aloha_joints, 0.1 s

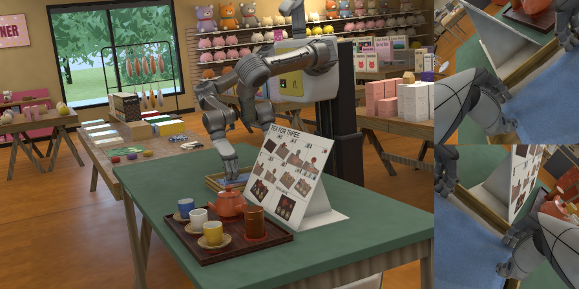R joints 72 13 -83 88 74 -52 -5, 533 180 70, 0 -17 -99, -6 98 -17, 41, tips 14 22 134, 25 79 136, 7 79 135, -11 80 131. L joints 85 36 -116 126 -109 81 18, 342 182 67, 0 -17 -99, -7 -98 17, 40, tips 14 -22 134, 24 -78 135, 6 -79 135, -12 -79 131. Torso joints 790. Base. Camera 1191 1855 593, -34 -92 -21, -92 37 -11
[1.483, 0.625, -2.022, 2.191, -1.911, 1.416, 0.306, 0.39, 0.014, -0.022, 0.134, 0.024, -0.078, 0.135, 0.006, -0.079, 0.135, -0.012, -0.079, 0.131, 1.249, 0.230, -1.454, 1.529, 1.290, -0.912, -0.092, 0.39, 0.014, 0.022, 0.134, 0.025, 0.079, 0.136, 0.007, 0.079, 0.135, -0.011, 0.080, 0.131, 0.790, 0.000, 0.000, 0.000]

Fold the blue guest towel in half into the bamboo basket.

[1.486, 0.626, -2.020, 2.194, -1.908, 1.418, 0.307, 0.39, 0.014, -0.022, 0.134, 0.024, -0.078, 0.135, 0.006, -0.079, 0.135, -0.012, -0.079, 0.131, 1.251, 0.230, -1.452, 1.529, 1.293, -0.915, -0.092, 0.39, 0.014, 0.022, 0.134, 0.025, 0.079, 0.136, 0.006, 0.080, 0.135, -0.011, 0.080, 0.131, 0.790, 0.000, 0.000, 0.000]
